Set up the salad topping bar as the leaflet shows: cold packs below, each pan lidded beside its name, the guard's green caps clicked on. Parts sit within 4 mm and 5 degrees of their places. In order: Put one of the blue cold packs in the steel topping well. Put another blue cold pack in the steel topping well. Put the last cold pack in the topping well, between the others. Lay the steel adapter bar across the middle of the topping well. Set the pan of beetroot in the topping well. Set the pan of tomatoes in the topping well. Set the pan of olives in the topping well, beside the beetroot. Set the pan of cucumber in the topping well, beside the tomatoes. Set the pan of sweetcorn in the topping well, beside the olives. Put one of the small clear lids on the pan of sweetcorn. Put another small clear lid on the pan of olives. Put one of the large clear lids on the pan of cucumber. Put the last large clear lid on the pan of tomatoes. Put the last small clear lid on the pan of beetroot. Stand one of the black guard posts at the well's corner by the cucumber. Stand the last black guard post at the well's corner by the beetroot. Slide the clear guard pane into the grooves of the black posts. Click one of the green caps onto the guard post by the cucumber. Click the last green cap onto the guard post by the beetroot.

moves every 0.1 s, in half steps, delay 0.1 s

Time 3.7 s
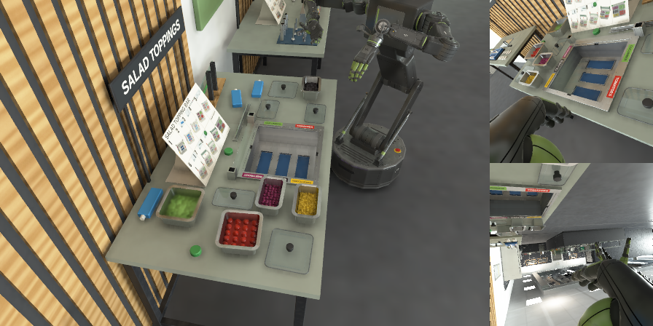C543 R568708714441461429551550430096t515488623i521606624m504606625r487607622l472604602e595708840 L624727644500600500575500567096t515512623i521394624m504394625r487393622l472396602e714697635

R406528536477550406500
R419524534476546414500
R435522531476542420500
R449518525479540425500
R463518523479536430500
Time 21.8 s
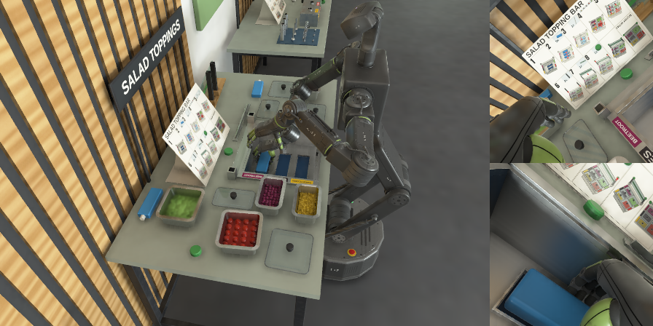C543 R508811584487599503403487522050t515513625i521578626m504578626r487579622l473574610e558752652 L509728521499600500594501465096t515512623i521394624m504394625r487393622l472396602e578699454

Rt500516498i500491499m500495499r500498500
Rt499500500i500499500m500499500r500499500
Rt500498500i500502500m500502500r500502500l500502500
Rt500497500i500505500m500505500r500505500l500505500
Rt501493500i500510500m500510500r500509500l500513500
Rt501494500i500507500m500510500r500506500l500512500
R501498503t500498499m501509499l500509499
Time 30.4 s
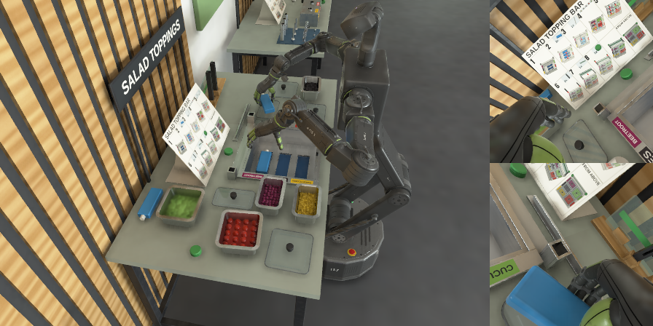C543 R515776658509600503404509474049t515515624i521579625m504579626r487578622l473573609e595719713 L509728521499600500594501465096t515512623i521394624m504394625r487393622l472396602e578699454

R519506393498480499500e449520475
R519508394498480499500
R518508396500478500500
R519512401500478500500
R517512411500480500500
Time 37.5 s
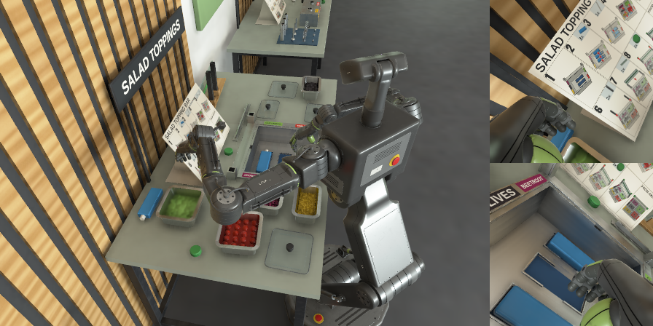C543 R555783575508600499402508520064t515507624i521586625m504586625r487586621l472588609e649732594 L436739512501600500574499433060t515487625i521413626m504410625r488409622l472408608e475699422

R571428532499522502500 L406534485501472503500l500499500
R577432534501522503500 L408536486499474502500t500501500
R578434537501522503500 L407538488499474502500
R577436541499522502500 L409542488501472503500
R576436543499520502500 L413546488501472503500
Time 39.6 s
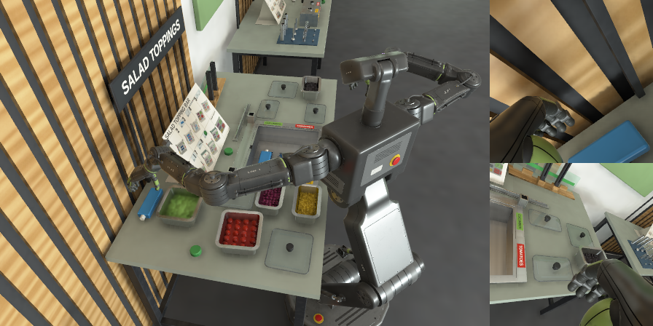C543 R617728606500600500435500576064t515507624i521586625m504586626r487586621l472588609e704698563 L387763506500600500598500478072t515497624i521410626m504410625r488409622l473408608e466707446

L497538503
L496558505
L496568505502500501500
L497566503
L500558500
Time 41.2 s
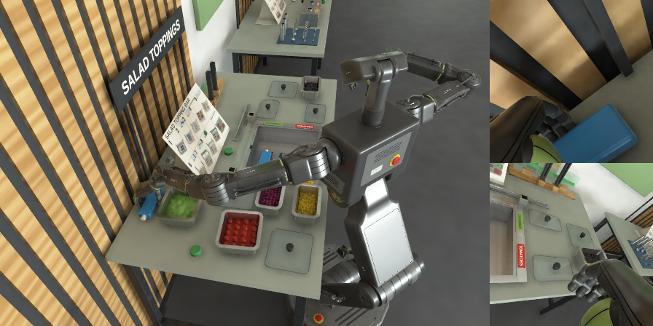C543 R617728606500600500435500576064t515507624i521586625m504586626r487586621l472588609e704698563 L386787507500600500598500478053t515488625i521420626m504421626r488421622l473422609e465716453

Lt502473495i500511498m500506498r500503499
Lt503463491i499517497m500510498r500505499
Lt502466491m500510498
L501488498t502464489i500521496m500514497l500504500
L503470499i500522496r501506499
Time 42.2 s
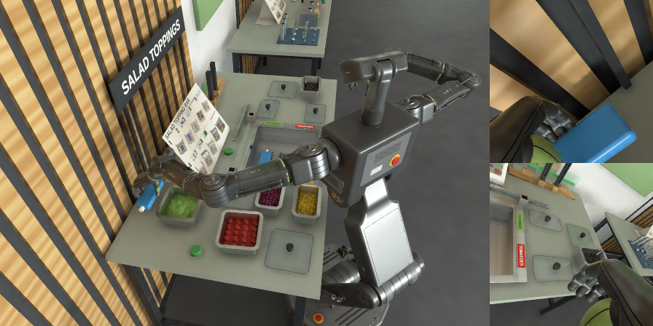C543 R617728606500600500435500576064t515507624i521586625m504586626r487586621l472588609e704698563 L389771507500600500595500468049t517485624i521421625m504421625r488422621l472425609e466711447

L552424509501540498500t499468492i500518497
L558432511501540498500t499469492i500517497m500511498r500505500
L560436516501538498500t499470493
L563444519500538500500i500516497
L566450522500540500500t499471493
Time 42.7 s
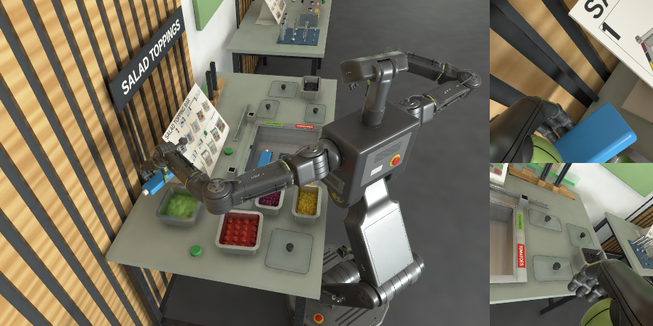C543 R617728606500600500435500576064t515507624i521586625m504586626r487586621l472588609e704698563 L403753510500600500578500437049t516485625i521421625m504421625r487422622l472425609e469704435

L570458525501540498500
L575462529501538498500i499515498m501510498
L578468532501538498500t500469492i499516497m501511497
L580474533501540498500
L581480536501540498500t500468492i500517497
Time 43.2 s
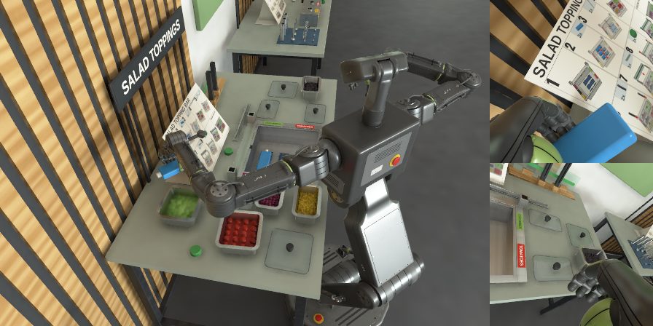C543 R617728606500600500435500576064t515507624i521586625m504586626r487586621l472588609e704698563 L423744518500600500550500413049t515485624i521421625m504421625r487422622l472425609e471702430

L582484538500538500500t500467491r501506499
L585488541500538500500
L587494542501538498500
L588498544501538498500
Re500502500 L587502544500538500500e489500528
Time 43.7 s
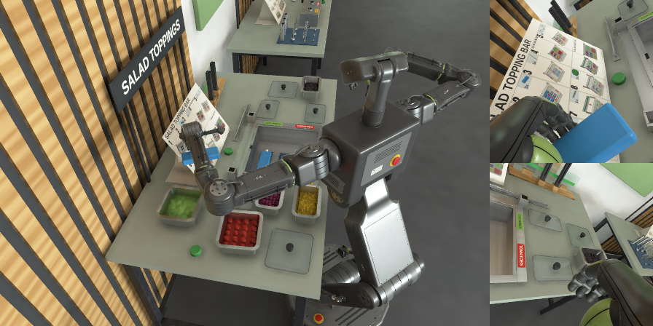C543 R617728606500600500435500576064t515507624i521586625m504586626r487586621l472588609e704698563 L445741528500600500516500401049t515485624i521421625m504421625r488422622l472425609e470702432

L588504544501538498500
L588506546501538498500
L588512544498540499500
L588514546500540500500
L585516548501538498500
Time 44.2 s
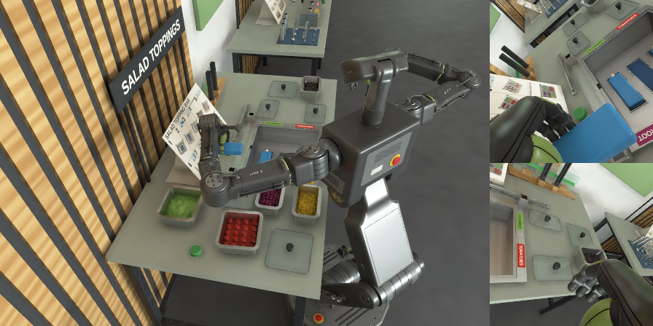C543 R617728606500600500435500576064t515507624i521586625m504586626r487586621l472588609e704698563 L469744541500600499479499402049t515485624i521421625m504421625r488422622l472425609e467704442

L583518547501538498500e488512559
L584520545500538500500
L582520544502538501500
L580524544501538498500
L576524543501538498500
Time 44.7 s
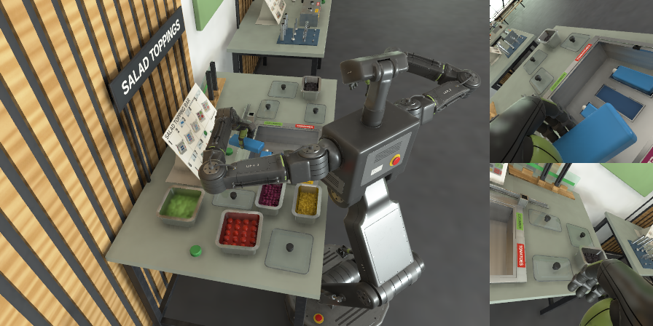C543 R617728606500600500435500576064t515507624i521586625m504586626r487586621l472588609e704698563 L491750554500600500445500416049t515485624i521421625m504421625r488422622l472425609e464708459

L573526541500538500500
L571526539502538501500e512520578
L569526538503538499500e515516575
L563526538501538498500
L558526534500538500500
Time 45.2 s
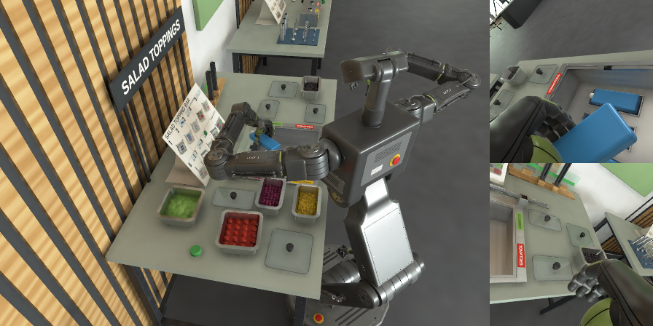C543 R617728606500600500435500576064t515507624i521586625m504586626r487586621l472588609e704698563 L511758565501600500419500441049t515485624i521421625m504421625r488422622l472425609e466714480

L557526532500538500500
L551526530502538501500
L545524528502538501500
L539522523500538500500
L535522520500538500500
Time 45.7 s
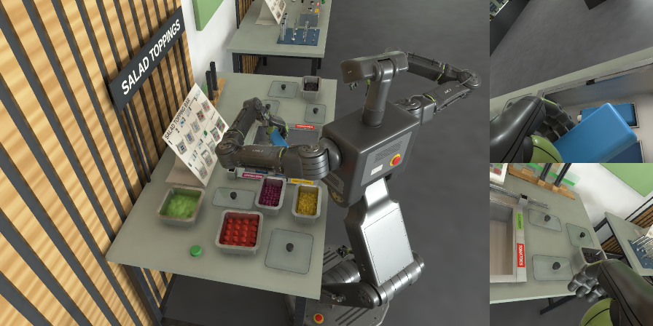C543 R617728606500600500435500576064t515507624i521586625m504586626r487586621l472588609e704698563 L523765574500600500404500471049t515485624i521421625m504421625r488422622l472425609e474720499

L528520516503538499500
L523518514502538501500
L516514510500536500500e533496545
L513512506500532500500
L507508504500526500500
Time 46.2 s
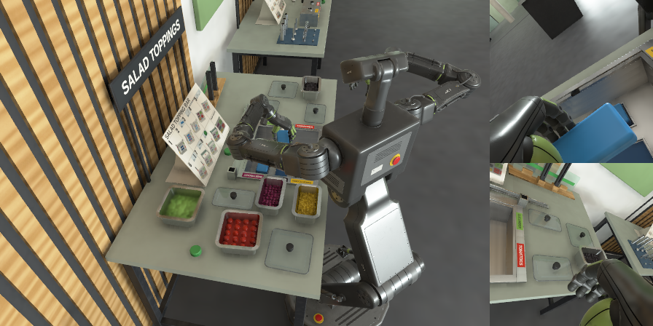C543 R617728606500600500435500576064t515507624i521586625m504586626r487586621l472588609e704698563 L531771579500600500400500509049t515485624i521421625m504421625r488422622l472425609e484722513

L506504502500520500500
L503500499500512500500
L501498498
hold
hold
hold
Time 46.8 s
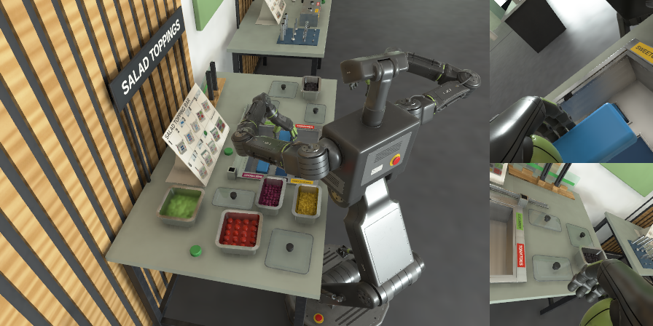C543 R617728606500600500435500576064t515507624i521586625m504586626r487586621l472588609e704698563 L532773580500600499402500521049t515485624i521421625m504421625r488422622l472425609e488722518

hold
L497498497
hold
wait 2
L497514495502502501500
L497536495504506501500
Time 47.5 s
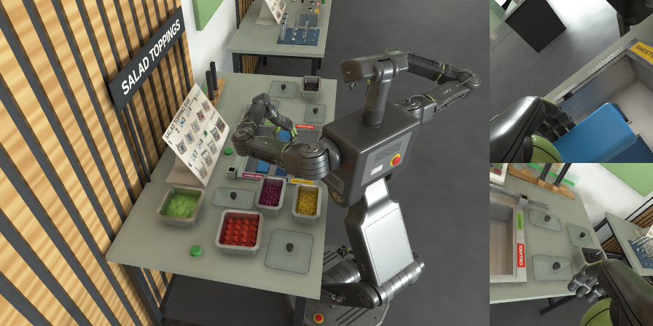C543 R617728606500600500435500576064t515507624i521586625m504586626r487586621l472588609e704698563 L532773580500600499402500522049t515485624i521421625m504421625r488422622l472425609e488722518

L498556493
L500570494502504501500
L499580496
L499586496
L499578496e524530504
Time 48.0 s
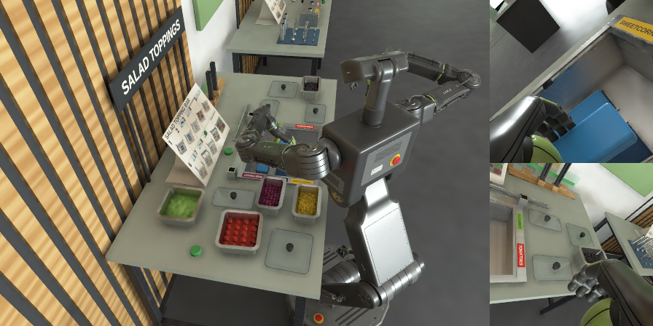C543 R617728606500600500435500576064t515507624i521586625m504586626r487586621l472588609e704698563 L531792580500600501403499525049t515485624i521421625m504421625r488422622l472425609e491730517

L499566496e523524506
L499548497e521520505
L499538496e518516504
L499528497
L501522498
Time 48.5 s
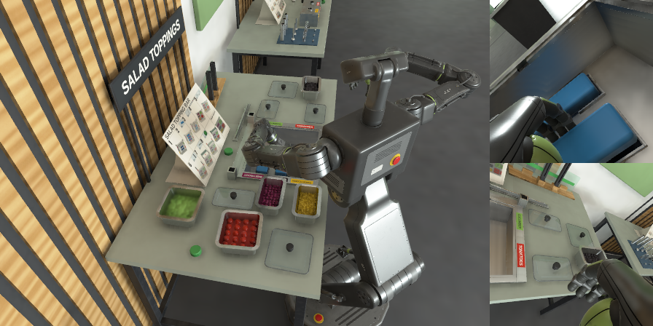C543 R617728606500600500435500576064t515507624i521586625m504586626r487586621l472588609e704698563 L531808579500600501403499525049t515485624i521421625m504421625r488422622l472425609e497737518

L501512498
L499510496
Lt501465491
hold
L499506496
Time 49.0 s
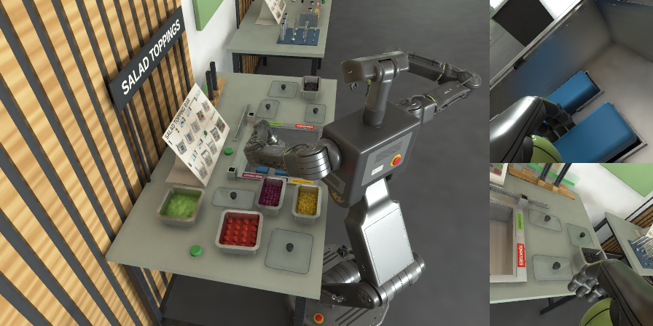C543 R617728606500600500435500576064t515507624i521586625m504586626r487586621l472588609e703698563 L531809580500600501403499525049t515486624i521422625m505422625r488422622l472425609e499738519

L499492497
L499474497
L499456497
L499448497
L501446498
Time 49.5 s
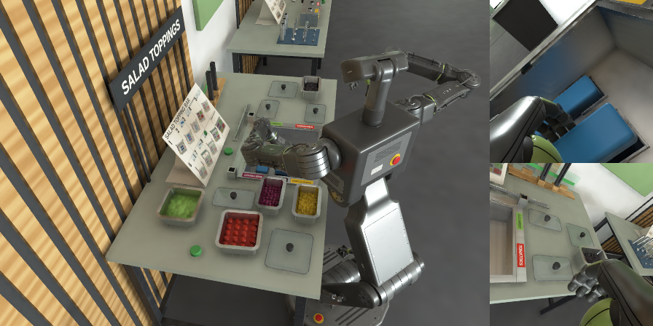C543 R617729606500600500435500576064t515507624i521586625m504586626r487586621l472588609e704698563 L531803580499600501403499525049t515486624i521422625m504422625r488422622l472425609e496736518

L501448498
L501448498e484474499
L499450497e485474501
L499450497e487476500
L501448498e489478501
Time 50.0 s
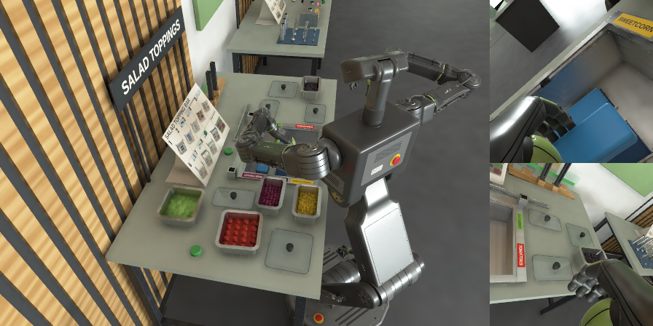C543 R617728606500600500435500576064t515507624i521586625m504586626r487586621l472588609e704698563 L531790579499600501403499525049t515486624i521422625m504422625r488422622l472425609e491730517

L499450497e489478501
L499454497
L497464497
L496476494
hold
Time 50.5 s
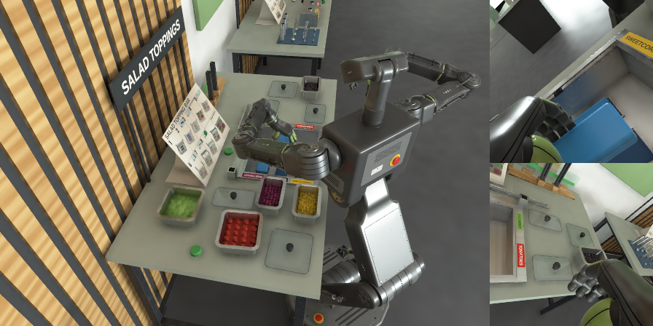C543 R617728606500600500435500576064t515507624i521586625m504586626r487586621l472588609e704698563 L531779579499600501403499525049t515486624i521422625m504422625r488422622l472425609e489725517

L499494497
hold
hold
L499518502503500499500
L498542506
L499566502502502501500
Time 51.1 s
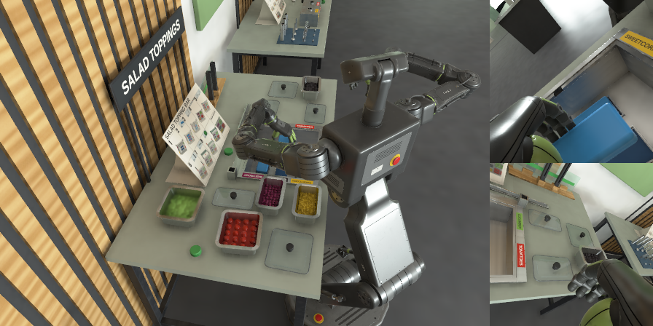C543 R617728606500600500435500576064t515507624i521586625m504586626r487586621l472588609e704698563 L531782580500600502403499525049t515486624i521422625m504422625r488422622l472425609e489726517

L501580498
L499586496
L499580496e529530508
L499564497e527522509
L499546497e523518508
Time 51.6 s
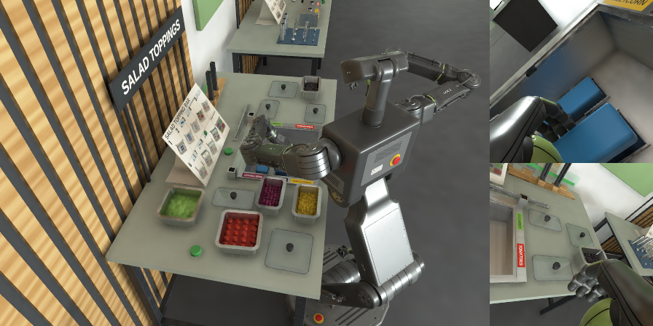C543 R617728606500600500435500576064t515507624i521586625m504586626r487586621l472588609e704698563 L531803580500600502403499526049t515486624i521422625m504422625r488422622l472425609e495735518

L499536496e518516504
L499526497
L499520496
Lt503463490i499519497m500512498r500505499
Lt503462489
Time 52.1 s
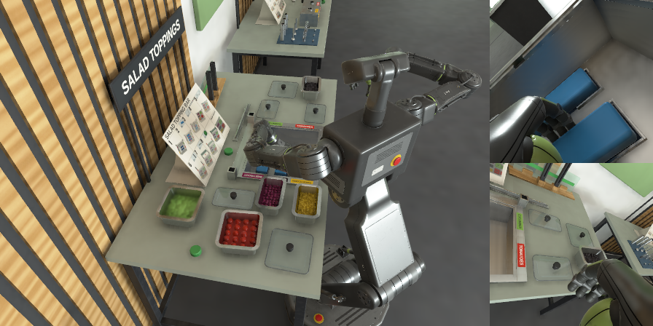C543 R617728606500600500435500576064t515507624i521586625m504586626r487586621l472588609e704698563 L531809580499600504403498526049t515485624i521421625m505421625r488421622l472425609e499738519

L497516495i499520496
L497512495m500513497r500505499
L499498496
L499480496
L499462497
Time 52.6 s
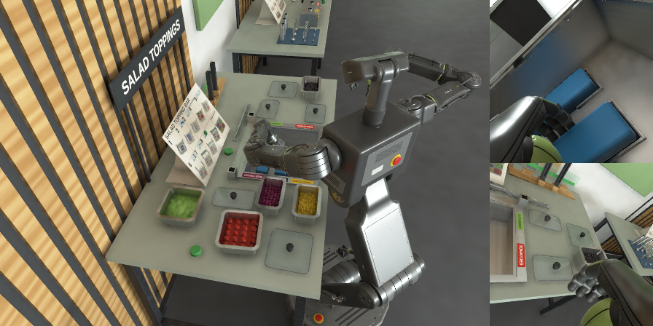C543 R617728606500600500435500576064t515507624i521586625m504586626r487586621l472588609e703698563 L531808580498600503403498526049t516484624i521420625m504421626r487421622l472425609e498738519

L499448497
L501444496t502465490i500519496m500512497
L501446496
L499448497e485474501
L498448499e487474502
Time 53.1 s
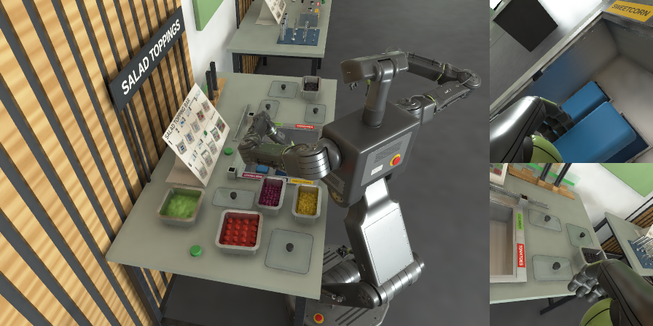C543 R617728606500600500435500576064t515507624i521586625m504586626r487586621l472588609e704698563 L531796580499600503403499526049t517485624i521421625m504421625r487421621l472425609e494734517

L498448499t501465491i500518497r500504500e489476503
L501450498e489478503
L501450498
L499452497t500466491
L496462501t500467491m501511498
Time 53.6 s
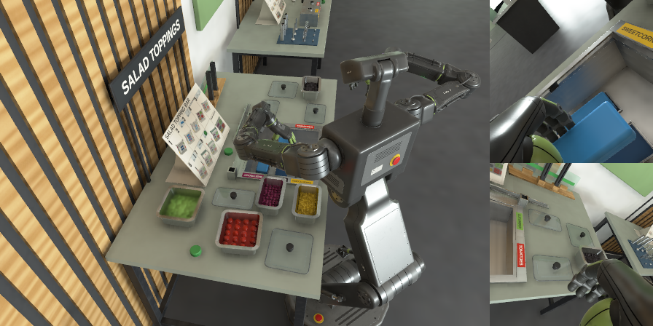C543 R617728606500600500435500576064t515507624i521586625m504586626r487586621l472588609e704698563 L531783580499600503403499526049t516485624i521421625m504421625r487421622l472425609e490727517

L496478501
L497488501i499517497
L500494500501500498500t500468491
hold
hold
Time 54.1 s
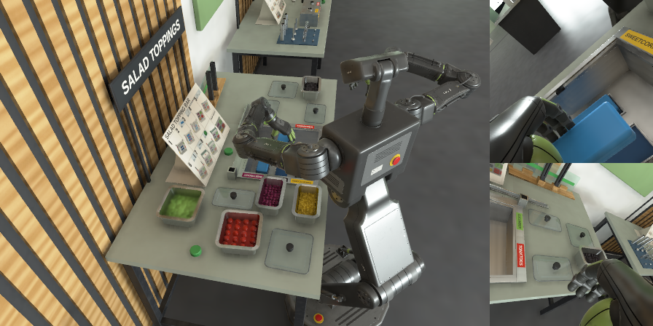C543 R617728606500600500435500576064t515507624i521586625m504586626r487586621l472588609e704698563 L530779581500600503403499526049t516485624i521421625m504421626r487421622l472425609e489725518

L504516493
L508540488
L508564490498502499500
L503578492
L500584494e526532504
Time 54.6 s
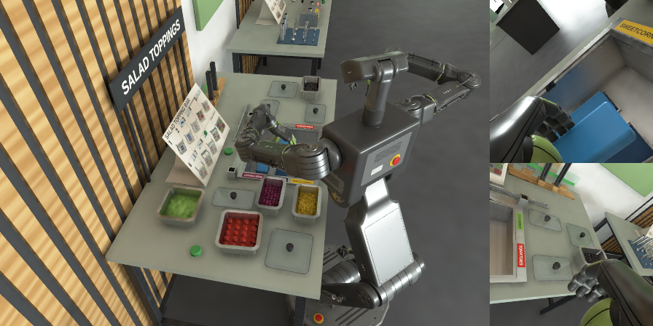C543 R617728606500600500435500576064t515507624i521586625m504586626r487586621l472588609e704698563 L531790580500600502404500527049t516485624i520421625m504421626r487421622l472425609e491729517

L499580496e527528507
L499564497501500503500
L501548496
L501534496
L499526497
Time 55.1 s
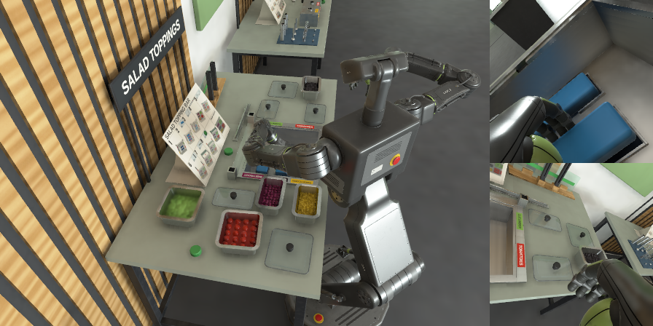C543 R617728606500600500435500576064t515507624i521586625m504586626r487586621l472588609e704698563 L532808580500600502404499527049t516485624i520421625m504421626r487421622l472425609e498737519

L499512497
hold
L499508497
hold
hold
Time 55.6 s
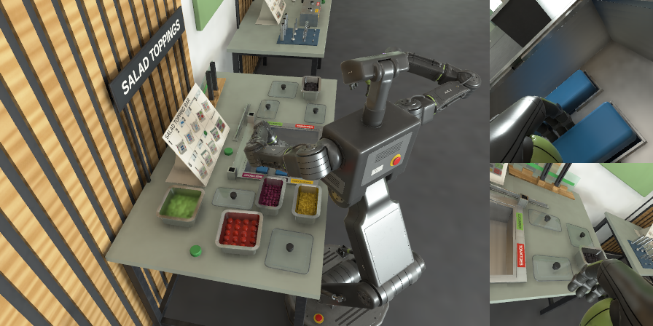C543 R617728606500600500435500576064t515507624i521586625m504586626r487586621l472588609e704698563 L532810580501600502404500527049t516485624i520421625m504421625r487421622l472425609e499739519

L498512499t500466491
L497516503
L496520505
L497524503t502467491i500517497r500505499
hold
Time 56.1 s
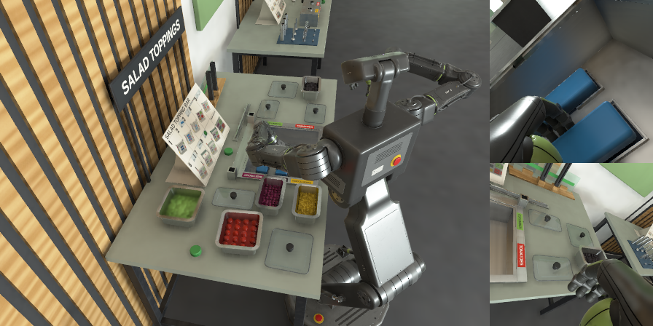C543 R617728606500600500435500576064t515507624i521586625m504586626r487586621l472588609e703698563 L532810581501600502404500527049t516485624i521421625m504421625r487421622l473425609e501739520

L495524496499498504500t502466491i500518497m500511498
L495524496t502464490i499519497m500512497
Lt502463489
Lt502462489
Rt500498500i500503501m500501500r500499500
Rt500492500i501510501m501506500r501484496l501493501
Rt500485500i502513501m501513500r502462479l504470496
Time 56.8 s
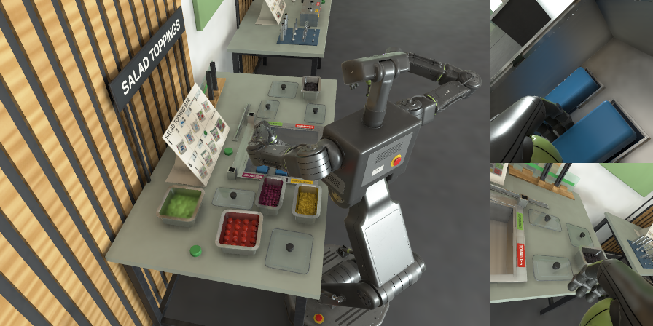C543 R617728606500600500435500576066t515507624i521588626m504587626r487585621l473588609e703698563 L532810581501600502404500527049t517485624i521421625m504422625r487422621l473425609e502739521

Rt500483499i503516499m502517500r502458459l507451474
Rt500488498m502515499r502470454l505459455
Rr501489468l502481456
Rr501498487l500498477
Ri500502499m500501500l500501493
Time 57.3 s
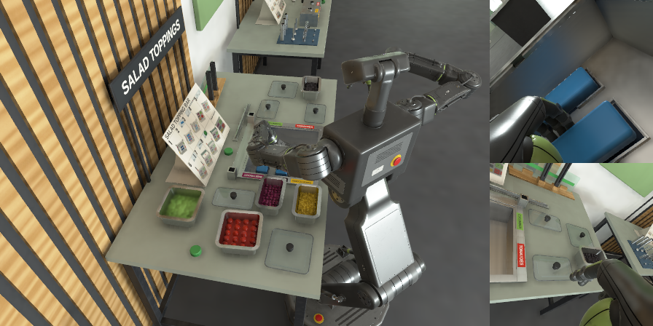C543 R617728606500600500435500576096t515489623i524604625m507606625r490539571l479538565e703698563 L532810581501600503404500527049t517485624i521421625m504422625r487422621l473425609e502739521

Rr500500498l501500498
Rr500500498
R495500503t500510502i500496500m500493500r500501496l500501497 Lt501471493i500515498m500509498r500503500l500501500
R483508513500498500500t500518502i500491500m500487500l500501498 Lt500490499i500505500m500503500r500501500
R466516525m500487500 L495520496t500501500i500499500m500499500r500499500l500499500
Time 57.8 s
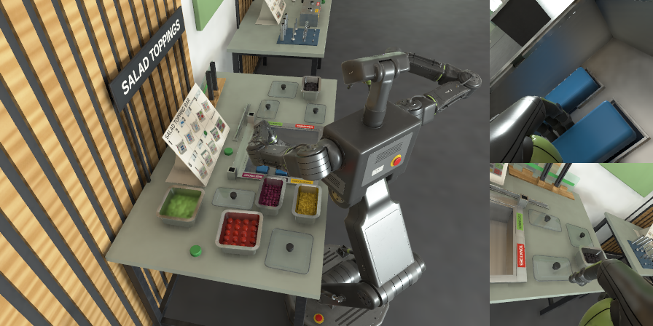C543 R617728606500600500435500576094t515492624i523598627m506603625r490540567l479539560e703698564 L532810581501600503404500527049t517485624i521421625m504421625r487422621l473425609e502739521

R450524536500496500500t500512500m500487500 L494502498t500503500i500497500m500497500r500497500l500497500
R439532543t500511500i500494499m500488501 L494474498t500504500i500495500m500495500r500495500l500497500
R432536547500496500500t500513499i500490499m500488500 L496436499t499508500i500491500m500491500r500492500l500491500
R430536546500496500500t500513500i500489500m500488500 L499410497t499506500i500493500m500495500r500495500e462458494
R430538546502496501500t500510500i500489500m500488500 L499398496t499503500i500499500m500498500e462452494
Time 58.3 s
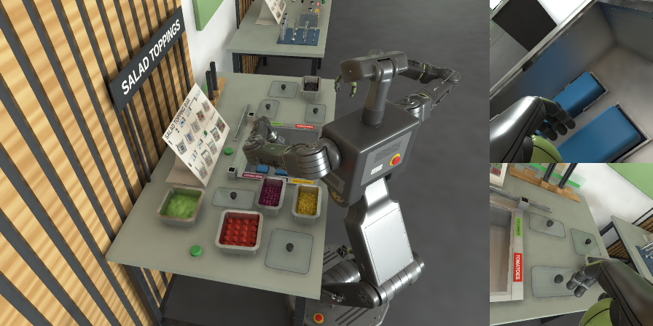C543 R602737618500600499432501573054t515515624i523585625m506583625r490540566l479539560e693703577 L531802582499600502403499526063t516492624i521413625m504414625r487415621l473417610e498737519

R431540549502496501500t500509500i500488500m500488500 L498398493500498500500t499499500l500498500e466456495
R430544550502496501500t500508500i500488500m500488500 L493414489500488500500l500498500e463466483
R430546550502496501500t500509500i500488500m500488500 L485432482498478499500l500498500e459474471
R431548549502496501500t500505500i500489500m500495500 L477446475498470499500
R432550547503496499500t500503500i500494500m500496500 L472454470501464498500
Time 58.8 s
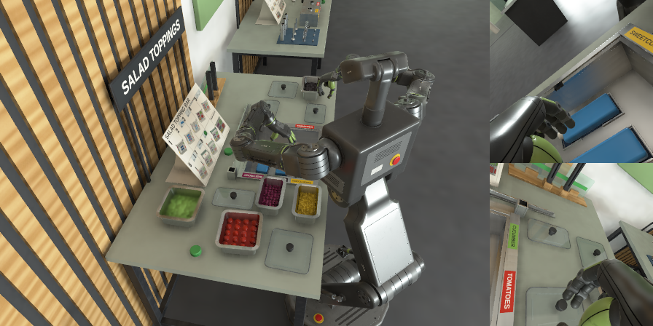C543 R583749631500600499429500571023t515528624i523568626m506564626r490540566l479539560e675711590 L529780579499600501401498515064t515493624i521414625m504414625r487414621l473412609e487726514

R434554545502496501500t501502499i500498499m500498499 L471458467501462498500
R439556543502496501500t501513496i499495498m499492497r500500498l500500498 L470460465500462500500
R449554538t501504499i500497499m500497499r500500499l500500499e442518514 L470460465500462500500
R458548532502498501500t501512497i499492499m500494498r500501498l500500498e448516510 L468460464498464499500
R469534523504498501500t502517493i499489497m500492496r500500497l501500497 L467462461498464499500
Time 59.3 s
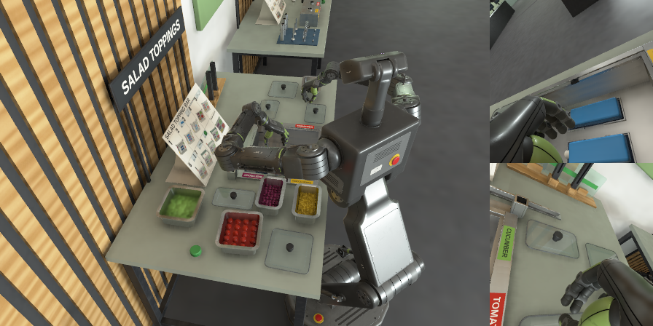C543 R566764643500600499427501568008t516537622i523560624m506558624r490540565l479539558e657718597 L521769570498600501402499479064t515493624i521414625m504414625r487414621l473412609e474722498

R478526514t500499501i500501501m500501501r500500501l500500501 L465462461500462500500
R489512507t499489504i501506502m500507503 L465462461500462500500
Rr500500502 L465462459501464498500
Rr500500501 L465464459501464498500
Rm500501500 L463466458500462500500e485474432
